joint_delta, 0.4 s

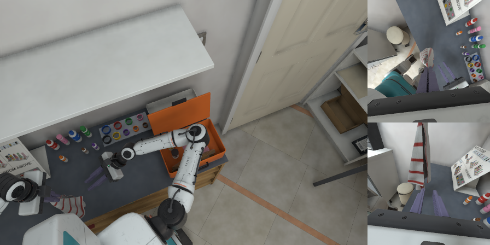R joints 79 61 -100 120 125 -24 -57, 407 -34 171, 14 87 -47, 99 -16 0, 27. L joints 144 17 -114 96 141 -84 121, 372 50 367, 0 0 -100, 84 -55 0, 2. Torso joints 357. Base. Camera -14 -242 1281, 31 -26 -91, -65 -76 -1

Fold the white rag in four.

L500500500500500500500501 B500500500
